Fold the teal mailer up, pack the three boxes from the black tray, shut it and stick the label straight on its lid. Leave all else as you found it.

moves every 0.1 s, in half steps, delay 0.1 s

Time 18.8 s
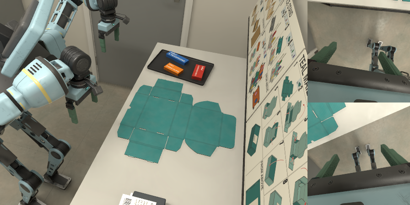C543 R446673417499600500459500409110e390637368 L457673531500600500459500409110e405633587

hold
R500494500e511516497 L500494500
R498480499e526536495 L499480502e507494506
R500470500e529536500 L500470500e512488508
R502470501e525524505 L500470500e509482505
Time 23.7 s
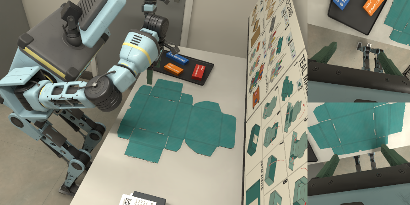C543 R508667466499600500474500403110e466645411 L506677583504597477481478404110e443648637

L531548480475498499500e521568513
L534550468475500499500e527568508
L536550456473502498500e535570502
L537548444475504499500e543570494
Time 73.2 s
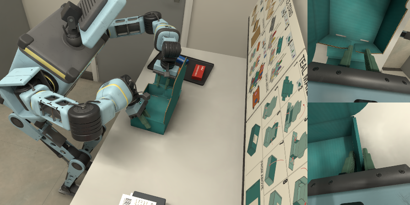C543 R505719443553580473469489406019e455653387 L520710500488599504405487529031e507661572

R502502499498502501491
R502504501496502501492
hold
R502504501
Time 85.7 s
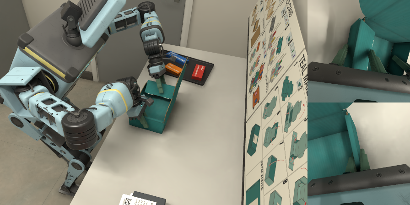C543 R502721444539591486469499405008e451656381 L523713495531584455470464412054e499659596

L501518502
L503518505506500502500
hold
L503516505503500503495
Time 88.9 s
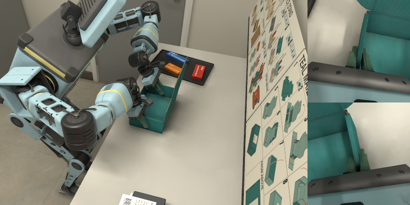C543 R502721444540591488469501405008e451656381 L523719499558580488468510406011e504651578

hold
L502518501
L502530501
L503532505516498496500
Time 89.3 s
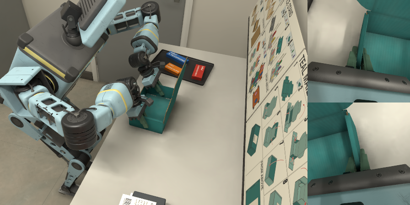C543 R502721444539591486468499405008e451656381 L523720499558580487467508406011e504652578

L505536510523498494510
L507540512525496493507
L509534513525496493508
L509530513521498492500
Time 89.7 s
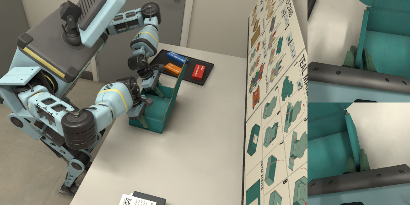C543 R502721444539591486468499405008e451656382 L523721500560580496467520408025e505651573

L511532514519496491507
L509532511513496491500
hold
L509532505
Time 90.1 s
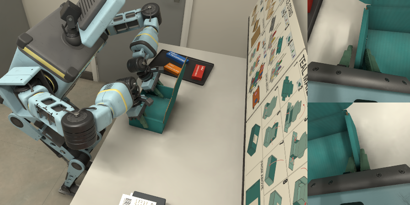C543 R502721444539591486468499405008e451656382 L523722501561579503468528410033e505650570

L509532505502498492509
hold
hold
hold
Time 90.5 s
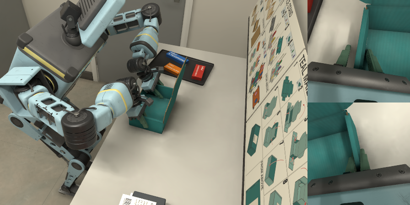C543 R502721444539591486468499405008e451656382 L523722501561579503468528410042e505650569

hold
L510490501490496505500e494492519
L511450499480494519503e484476547
L512420501477496522500
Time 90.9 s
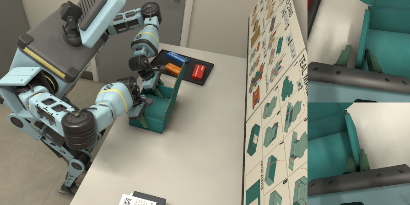C543 R502721444539591487468500405008e451656382 L524719501556583501468522408042e505650571

L504418514481500528500
L517434541490504526500
R504502499 L535450567498510522500
R521504477493498504500 L547464595504512520500e465504582
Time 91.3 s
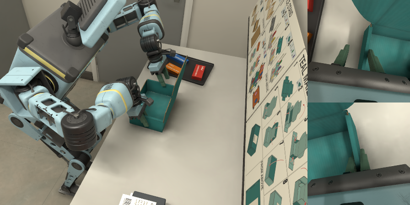C543 R504719448541591493469506405008e451656382 L527703506535593488461503408052e499646589

R538510449488498505500 L554478620512512516506
R501500498501500498500 L497500497500502500500
R501498498502500499500
hold
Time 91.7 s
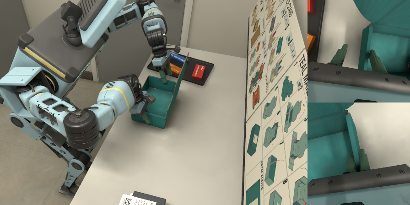C543 R505718449541591494470507405008e452657383 L527702507532594485459499409058e498647592

hold
L500502500
R500500500500500500500 L501494498
R500504500496502501500 L499474498
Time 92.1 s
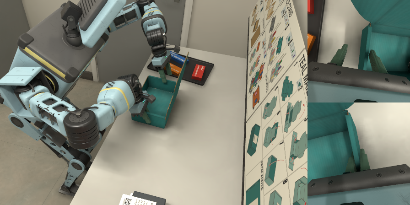C543 R505718449541591493470507405008e452657383 L528702508532594486459500409058e498647592

R501508498493502502500 L504464507502502501500
R499510498493502502500 L520482539506508508500e487494521
R504510493495502503500 L534506568510512515503
R526506476498498501500 L534518583509514517500
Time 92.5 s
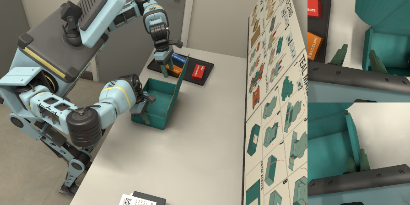C543 R505720448539591488468501405008e454657385 L531698515526596488454502411058e496646596

R541502460499496502500e486502483 L526522587510514515510
R546500451500494500500e484502483 L520522587510514515500
R542500458500494500518e486504483 L514522587510514515506
R524500476 L513522589510514515500
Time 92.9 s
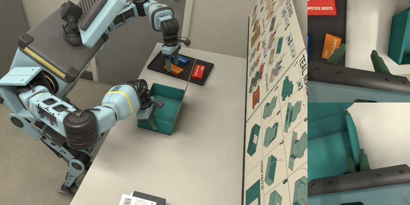C543 R514720439539592489473500404017e451657381 L536703535513599493445501417074e492652606

R506488495500500500513 L513522591510514515507
R493452502501500504500 L513524591512514516500e481516530
R489418503503498511503 L510520580511512514500e483506522
R488404499502496513500 L504510543e490502512
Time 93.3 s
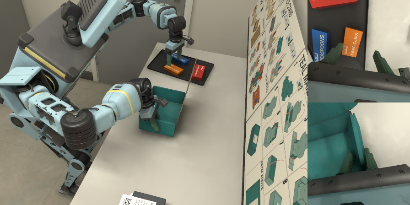C543 R514711439535593490473500404033e450653381 L538708555501600500436500423081e487656613

R490412491502488513500 L500502513502502501500e497500503
R496434470502468513500 Le502504499
R502458452502452515504
R506474445502448515500
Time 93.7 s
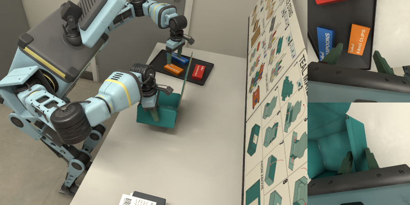C543 R513696433526597499495500400038e445648378 L538708556501600501435501424081e487656613

R506482445500446513500
R504482443501444511500
R506482445500444513500
R514484454500444513500
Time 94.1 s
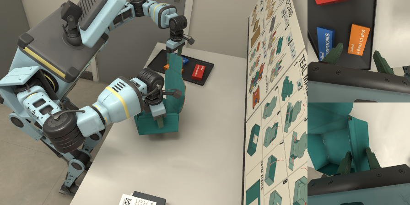C543 R514691420515598509536503407038e442652375 L538708556501600501436501424081e487656613

R521482464500442508503e518496516
R528482475498440506500
R534482483498440506500
R539484489498440506500
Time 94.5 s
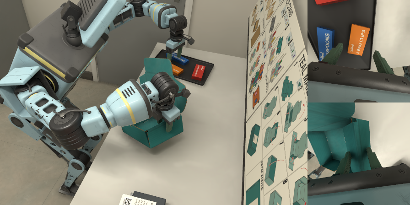C543 R520687414503599514573507432041e448651380 L538708556501600501436501424081e487656613

R541484489499438504500
R541484489499438504500
R536486492499446504500
R520492497498470501500
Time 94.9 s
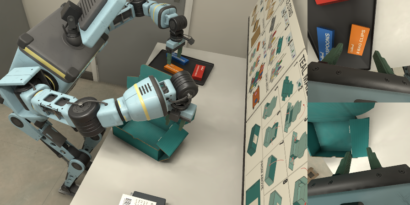C543 R529684412493599514595511470041e459650393 L538708556501600501436501424081e487656613

hold
R501500498
R501500498500500500500
hold
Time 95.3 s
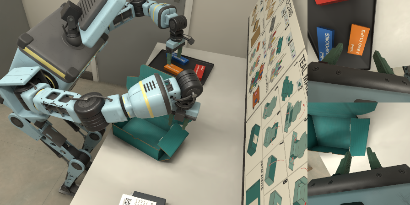C543 R529684412493599513596510474041e460650395 L538708556501600501436501424081e487656613

hold
hold
R477510500499474498500e477502470
R454520501496448493500e461506442
R444524500496440493500e457514439
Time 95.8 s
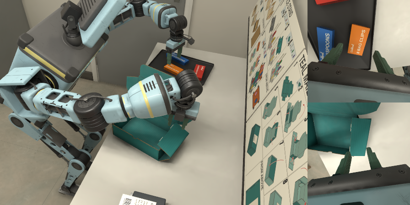C543 R526685412493599511599509487041e456651389 L539708556500600501436501424081e487656613

R446524501496438493500e463512449
R448524501496438493500
R448522501497438495500
R446522501497438495500
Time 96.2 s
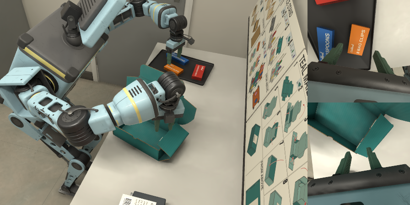C543 R514690412495600505594503533041e447654378 L538708556501600501436501424081e487656613

R446524501496440493500
R445526502496440493500e462514466
R449532502497442495495e462516468
R464556502497458497500e474528476
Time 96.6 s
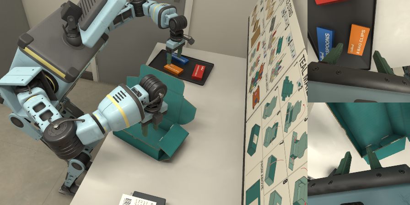C543 R502696413499600501569500572040e439658370 L538708556500600501436501424081e487656613

R481578501499476498494e484532483
R492592500500490500500
R498584499
R500552500500500500500
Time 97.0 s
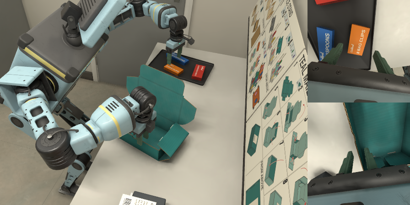C543 R498713413500600500556500583030e436666367 L538708556501600501436501424081e487656613

R500516500500500500470
L500500500
R500500500
hold
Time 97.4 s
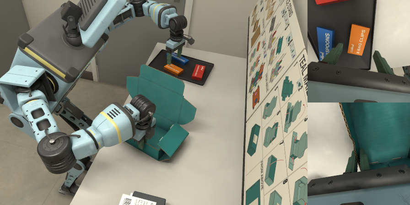C543 R498717413500600500556500583003e436667367 L538708556501600501436501424081e487656613

hold
hold
R496500520500520500500
R494500542500540500500
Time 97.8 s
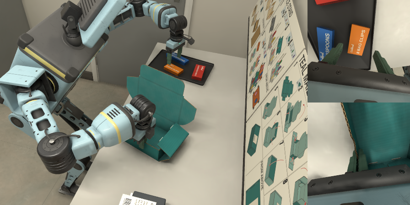C543 R498717415500600500561500579002e436667368 L538708556501600501436501424081e487656613

R495500553500546500500
R494500557500546500500e524488518
R495500559502546501500
R497500560502546501500
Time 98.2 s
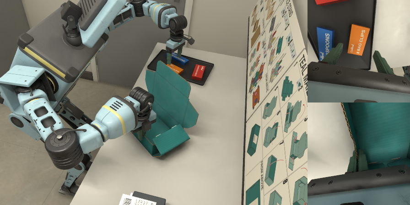C543 R496717427500600500585500553002e442665372 L538708556501600501436501424081e487656613

R498502564502546501500
R501500567502544501500
R502500570502544501500
R504500570502546501500e540494541
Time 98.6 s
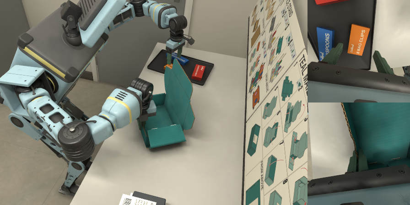C543 R497717441501600499598500520002e451665379 L538708556501600501436501424081e487656613

R508500571502546501500e542490548
R512502572502546501500e541490552
R513502575504546501500
R515502569504542501500
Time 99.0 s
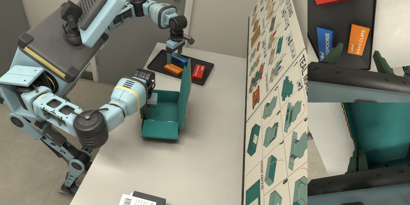C543 R499717457500600499599500484002e460663391 L539708556501600501436501424081e487656613

R510502545502526501500
R502502515502508499526 L500496494500498500492
R500500500 L497482462496486493500
R501492498504498501522 L493468425492472485486
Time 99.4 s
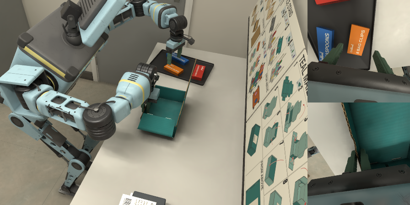C543 R500717463500600499596499473025e463663395 L538706553503600499439501421073e488655612

R501454498 L491464412491466483500
R499416498500502500505 L491464410491466483492e517468463
R500404487502512499500e485448494 L491466412491468483500
R502416473508526500503e475456478 L489470411492470483495
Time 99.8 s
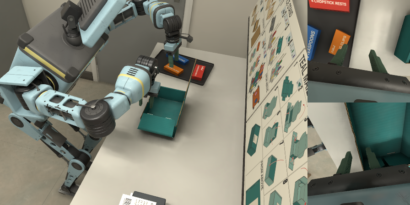C543 R500703462500600501595500470038e461656395 L537698533517598495461502408058e492649604

R505444456515542500500 L484482408492478485500
R505472441516554501504 L480496406493486488496
R507480433518560501500 L477508408495494490500
R509482434521562500504 L475516409497498491496e524486432
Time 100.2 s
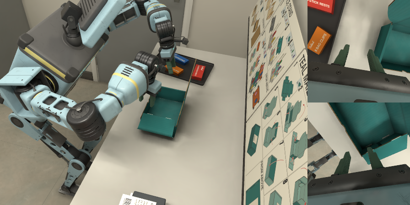C543 R501694450502599512577506436045e453654384 L532697512528596493473501404049e498645591

R510488438521560500500 L474518411497500491500e522488425
R509494442521556500500 L476518418498500491500e519492430
R512504453525552499500 L486512450497500495500e509494455
R515514463530546496503 Le501496488
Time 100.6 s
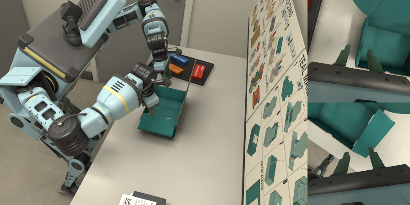C543 R504692437511596526543519412049e442657373 L528700496533594492473501404045e501642577

R517520465530542496500
R518520466530542496500
R518520466531542495500 L501500498
R517520463531542495504e448524470
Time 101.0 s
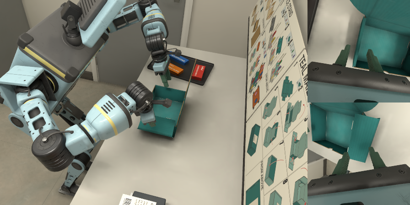C543 R508697430525587542514539409052e431665365 L528700496533594491473501404045e501642577

R517518463531542495500 L500500500
R517518463531542495500
R519518464530542496500
R518518466528538496500
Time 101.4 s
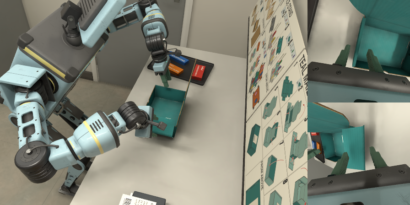C543 R511701422543576549487559420056e420671359 L528700496533594491473501404045e501642577

R511512478518524497500
R502504492506508500503
hold
hold
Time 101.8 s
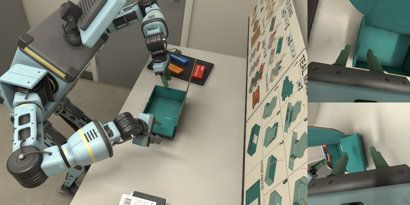C543 R513702419549571550480566427059e417673358 L528700496533594491473501404045e501642577

hold
hold
L506532502501502498491
L510566503499502496484
L514580502499500496500
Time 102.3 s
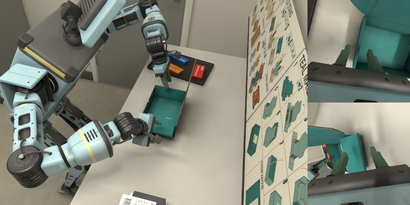C543 R513702419549571550480565427059e417673358 L529707496535593491472501404030e503646577

L515572498499500496500
L509544497e506516493
L502514499498500499472
hold
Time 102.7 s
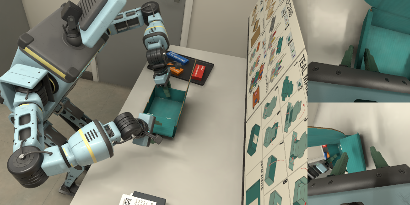C543 R513702419549571550480565427059e417673358 L531717496536593490472501404014e504650576

L499498502500500500500
hold
R501504504501500498500
R503522524507502496500
